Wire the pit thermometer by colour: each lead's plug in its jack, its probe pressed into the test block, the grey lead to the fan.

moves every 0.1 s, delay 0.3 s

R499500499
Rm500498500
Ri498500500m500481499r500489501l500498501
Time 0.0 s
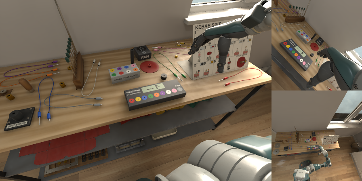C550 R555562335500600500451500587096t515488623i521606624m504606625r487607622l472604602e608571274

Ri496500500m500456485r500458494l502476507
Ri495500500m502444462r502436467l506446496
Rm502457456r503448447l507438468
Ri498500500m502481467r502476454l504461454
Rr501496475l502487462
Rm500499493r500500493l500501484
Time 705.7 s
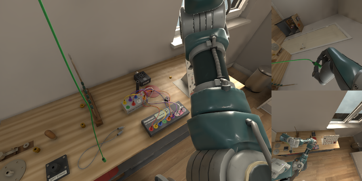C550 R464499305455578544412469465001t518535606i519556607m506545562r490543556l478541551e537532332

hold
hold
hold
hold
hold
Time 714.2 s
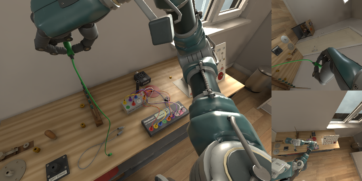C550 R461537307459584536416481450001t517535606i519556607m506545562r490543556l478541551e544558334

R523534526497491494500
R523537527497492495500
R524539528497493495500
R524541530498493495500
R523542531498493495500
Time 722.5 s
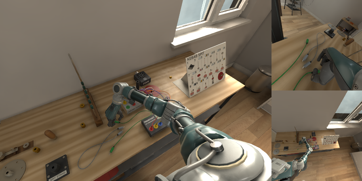C550 R466674335514598486427501432015t517526606i517568608m506544574r490540566l478539560e537614310

R502497472492532498500
R504501470492532498500
R506504469491531499500
R506508471492529500500
R506510473493526501500
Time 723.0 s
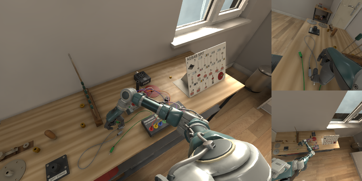C550 R466669321505593465401500486015t517526606i517568608m506544574r490540566l479539560e557620297

R505511476494523502500
R504511480495519502500
R503510485497515501500
R502509488497511501500
R501508491498507501500
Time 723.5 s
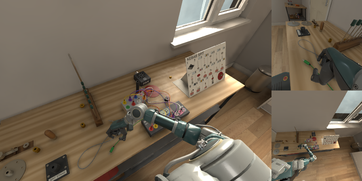C550 R468672309487588455404500529015t517526606i517568608m506544574r490540566l479539560e569622284

R501507494499504500500
R500504497
hold
hold
hold
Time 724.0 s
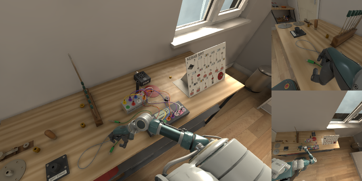C550 R469677304477586454411500546015t517526606i517568608m506544574r490540566l479539560e572624275

hold
hold
R499500499
R499501499
hold
R500500499
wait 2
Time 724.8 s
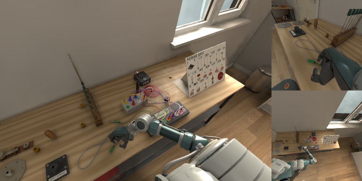C550 R469678304477586454411500546015t517526606i517568608m506544574r490540566l479539560e572624275

R497500497
R493501495
R487503492
R484504490500500501500
R484506490
R487507492
R492507495
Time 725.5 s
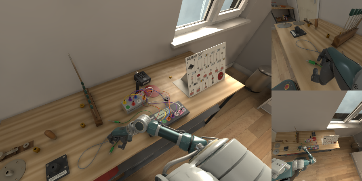C550 R466678302477586454411500546015t517526606i517568608m506544574r490540566l479539560e570625274

R496506497
hold
hold
hold
R500500499
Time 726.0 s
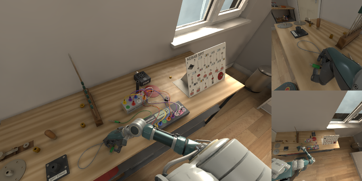C550 R461681300476586454411500546015t517526606i517568608m506544574r490540566l479539560e566628273

R500502499
R500504499
R499505499
R499506499
R499506499
R500506499
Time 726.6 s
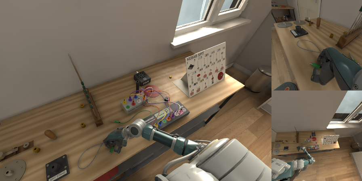C550 R461683300476586454411500546015t517526606i517568608m506544574r490540566l479539560e566628273

R500505499
R500506499
R500499499
hold
hold
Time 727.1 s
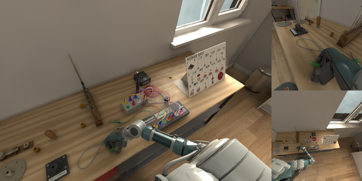C550 R461685300476586454411499546015t517526606i517568607m506544574r490540566l479539560e565629273

hold
hold
hold
R500500498
R500501499
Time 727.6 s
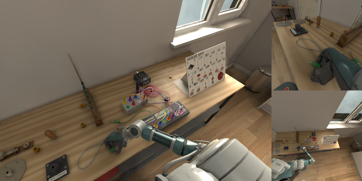C550 R461685300476586454411500546015t517526606i517568608m506544574r490540566l479539560e565629273

hold
hold
hold
hold
Rt500505500i500495500
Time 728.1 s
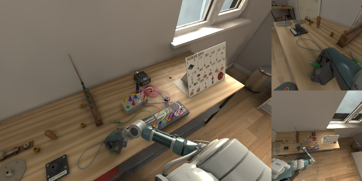C550 R461685300476586454411499546015t517526606i517568608m506544574r490540566l479539560e565629273

hold
hold
R500500498i500495500
Rt500501500
Rt500502500i500495500
Rt500503500i500495500
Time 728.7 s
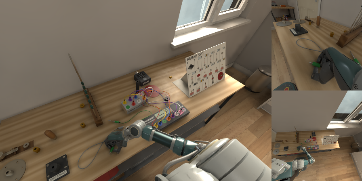C550 R461685300476586454411499546008t517530606i518564607m506544574r490540566l479539560e565629273

Rt500503500
Rt500503500i500495500
R499501499t500502499i500497499
Rt501508496i502491495m500500498r500500498l500500498
R500500499t502514492i503487491m500500497r500500497l501500497
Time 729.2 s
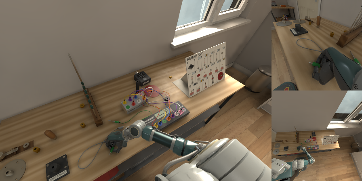C550 R461685300476586454411500546003t517533606i518558608m506544574r490540566l479539560e565629273

Rt502516492i503486491m500500497
Rt501511495i502490494m500500497r500500497l501501497
Rt501506497i501493497m500500497r500500497
Rm500500497l500500498
Rm500500497r500500497l500500498
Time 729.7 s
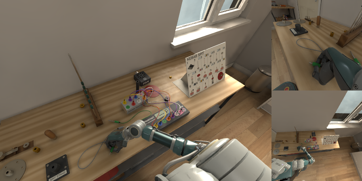C550 R461685300476586454411500546001t518534606i519556607m506544571r490540563l479539557e565629273

R499499499m500500497l500500498
R500496499501500499500
R501491500502501499500m500500497r500501498l500501498
R504485504504502498500
R507480508506503497500
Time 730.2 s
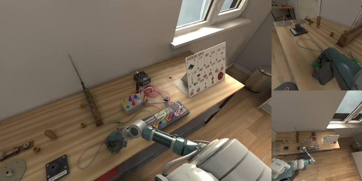C550 R461685300476586454411500546001t518534606i518557608m506544566r491540559l479540554e565629273

R512474513509504495500t500506497m500501498r499501499l500501499
R517470517511504494500
R522465522513505492500t500507497r499501499l500501499
R525464526515506491500t501509496i502491495r500501499
R523469524514507491500t501510495i502489494
